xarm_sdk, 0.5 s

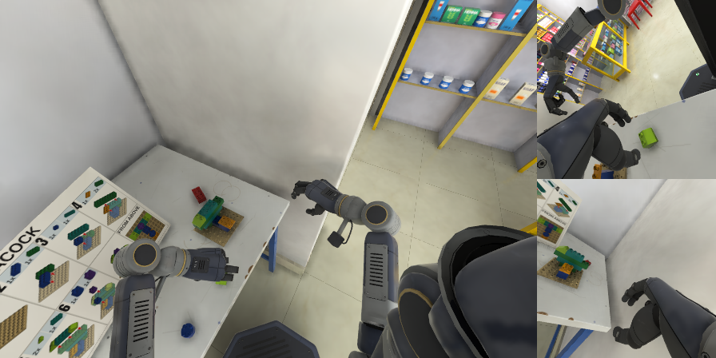R 437 -222 146, 40 21 -89, 79 41 45, 46, tips 15 16 125, 23 77 126, 6 77 125, -10 40 66, -21 39 59. L 328 62 71, 25 -12 -96, 34 94 -3, 49, tips 15 -14 124, 23 -78 126, 6 -78 125, -10 -40 66, -21 -39 59. Base. Head -15 50. Camera 106 -21 711, 61 -17 -77, -27 -96 0
right.set_servo_cartesian([437.5, -221.6, 145.8, 153.3, -0.1, 117.3])
right.set_gripper_position(407)
right.move_thumb(15.2, 16.2, 124.5)
right.move_index(23.4, 77.0, 125.5)
right.move_middle(6.4, 77.4, 125.2)
right.move_ring(-9.8, 40.2, 66.4)
right.move_little(-20.9, 38.8, 59.3)
left.set_servo_cartesian([327.8, 62.5, 70.6, -178.2, 15.8, 160.8])
left.set_gripper_position(437)
left.move_thumb(15.0, -13.8, 124.3)
left.move_index(23.3, -77.8, 125.7)
left.move_middle(6.0, -78.3, 125.2)
left.move_ring(-9.7, -40.2, 65.5)
left.move_little(-21.4, -38.8, 59.5)
base.move(0.0, 0.0, 0.0)
head.move(-15.5, 50.3)

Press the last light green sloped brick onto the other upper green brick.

right.set_servo_cartesian([437.6, -221.5, 145.7, 153.3, -0.1, 117.3])
right.set_gripper_position(409)
right.move_thumb(15.9, 15.7, 124.5)
right.move_index(23.4, 76.9, 125.6)
right.move_middle(6.4, 77.1, 125.2)
right.move_ring(-9.9, 40.3, 66.4)
right.move_little(-20.6, 38.7, 59.2)
left.set_servo_cartesian([329.3, 63.4, 54.1, -179.9, 17.1, 158.4])
left.set_gripper_position(402)
left.move_thumb(15.0, -16.8, 124.9)
left.move_index(23.3, -77.3, 125.5)
left.move_middle(6.0, -77.5, 124.7)
left.move_ring(-9.7, -40.3, 65.4)
left.move_little(-21.4, -38.8, 60.1)
head.move(-15.3, 50.3)
